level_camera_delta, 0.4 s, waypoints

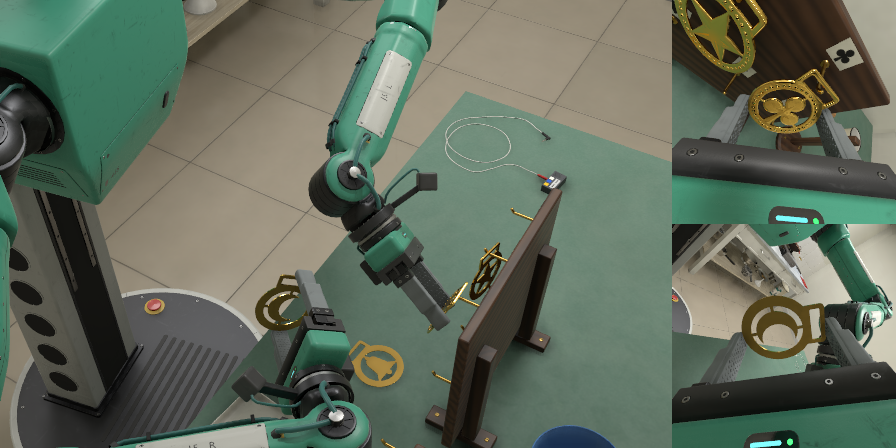R -56 807 639, -26 13 96, 34 -92 21, 87. L 133 866 684, 62 54 -56, -21 -58 -79, 74. Camera 1064, 0 72 70, 100 0 0

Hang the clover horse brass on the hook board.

R500500500500500500489 L514508492486500476489
